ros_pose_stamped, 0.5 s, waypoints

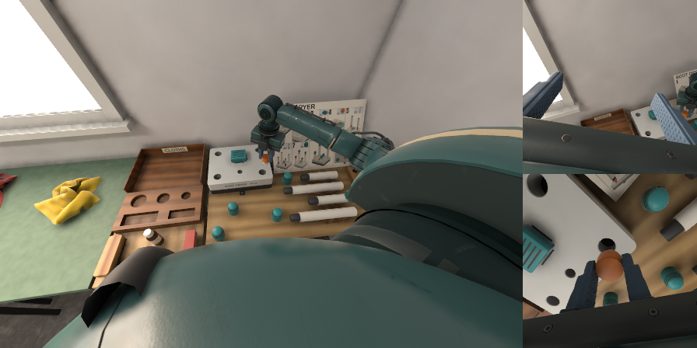R 495 -308 939, 5 2 -100, -85 -53 -6, 31. L 424 144 1418, 80 -57 -18, -59 -71 -38, 110. Base. Head -32 50. Camera 94 -40 1419, 54 -33 -77, -52 -85 0
right_pose: {position: {x: 0.4948, y: -0.3077, z: 0.9391}, orientation: {x: -0.874, y: 0.485, z: -0.019, w: 0.022}}
right_gripper: {position: 0.0305}
left_pose: {position: {x: 0.4235, y: 0.1442, z: 1.4183}, orientation: {x: 0.671, y: -0.373, z: 0.637, w: 0.070}}
left_gripper: {position: 0.1100}
base: {forward: 0.0000, left: 0.0000, turn_left: 0.000}
head: {pan: -0.552, tilt: 0.880}

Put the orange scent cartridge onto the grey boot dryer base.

right_pose: {position: {x: 0.5373, y: -0.2204, z: 0.9276}, orientation: {x: -0.961, y: 0.274, z: -0.025, w: 0.027}}
right_gripper: {position: 0.0269}
left_pose: {position: {x: 0.4236, y: 0.1443, z: 1.4181}, orientation: {x: 0.671, y: -0.373, z: 0.637, w: 0.070}}
base: {forward: 0.0000, left: -0.0001, turn_left: -0.001}
